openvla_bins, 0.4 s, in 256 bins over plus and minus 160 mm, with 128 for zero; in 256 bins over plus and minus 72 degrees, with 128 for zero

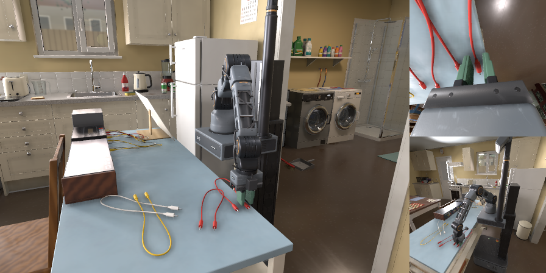R 137 214 880, -1 96 28, 95 -8 32, 22. Base. Camera 472, 1 -96 -28

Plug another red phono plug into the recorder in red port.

128 135 129 128 128 128 58 128 128 128
